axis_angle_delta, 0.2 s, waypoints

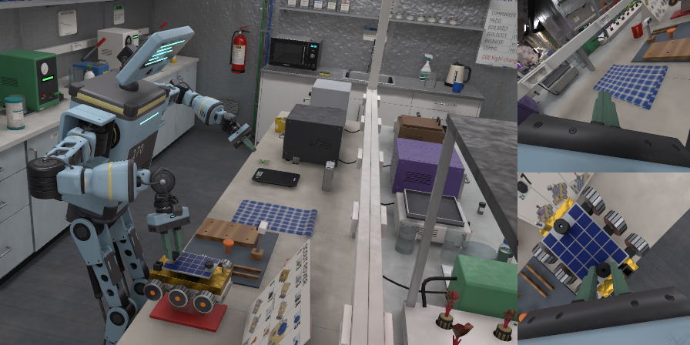R 419 -534 191, 26 -20 -95, -57 -82 2, 24. L 447 386 211, 73 -61 -31, -63 -43 -64, 0. Base. Camera 843 -1728 953, -16 92 -37, 98 20 9

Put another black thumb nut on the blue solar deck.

right position: 0.1 0.1 -0.3; rotation: 0.54 0.83 0.14 0.4; gripper: 1.4
left position: 0.0 0.0 0.0; gripper: 0.0
